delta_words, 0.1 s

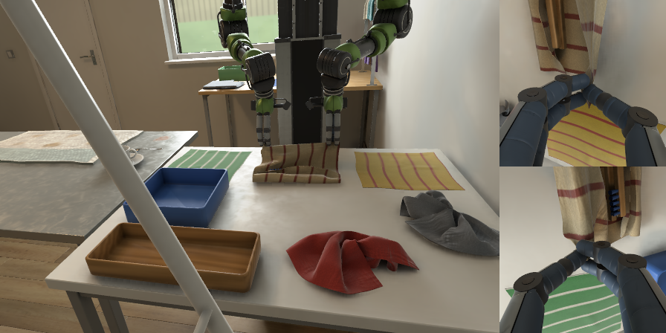R 25 362 969, -6 95 -29, -21 -30 -93, 0, tips 0 -5 145, 12 2 146, -12 4 146. L 235 360 928, -6 94 -34, 21 34 92, 0, tips 0 8 144, 12 -1 145, -12 -2 145. Base. Camera 451, -3 42 91, 100 7 0

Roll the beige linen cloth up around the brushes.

R right 3 down 15 away 15 tipaway 4 tipright 1t500524485i500481490m500481490 L right 4 down 13 away 16 tipaway 1t500478487i500518490m500517491 B500500500
